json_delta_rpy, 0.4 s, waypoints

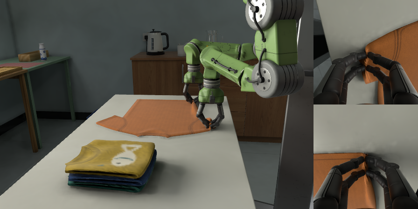R 350 -167 13, 0 0 -100, -96 -28 0, 0, tips 18 -9 144, 18 7 142, -18 8 143, -18 -8 143. L 191 96 13, 1 0 -100, 96 28 0, 0, tips 18 10 143, 18 -7 142, -18 -8 143, -18 8 143. Base. Camera -69 1048 413, 43 -85 -31, -89 -45 -3

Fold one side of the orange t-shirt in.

{"right": {"position": {"x": 3.1, "y": 1.0, "z": -2.8}, "rotation": {"roll": 0.0, "pitch": 0.3, "yaw": 0.1}, "thumb": {"thumb_x": 0.0, "thumb_y": 20.1, "thumb_z": -10.3}, "index": {"index_x": 0.0, "index_y": -27.1, "index_z": -15.9}, "middle": {"middle_x": 0.0, "middle_y": -28.3, "middle_z": -16.2}, "ring": {"ring_x": 0.0, "ring_y": 28.9, "ring_z": -16.6}}, "left": {"position": {"x": 4.7, "y": 1.9, "z": -2.8}, "rotation": {"roll": 0.0, "pitch": 0.1, "yaw": 0.0}, "thumb": {"thumb_x": 0.0, "thumb_y": -19.9, "thumb_z": -9.8}, "index": {"index_x": 0.0, "index_y": 26.8, "index_z": -15.3}, "middle": {"middle_x": 0.0, "middle_y": 27.8, "middle_z": -16.2}, "ring": {"ring_x": 0.0, "ring_y": -27.3, "ring_z": -16.2}}, "base": {"forward": 0.1, "left": 0.0, "turn_left": 0.0}}
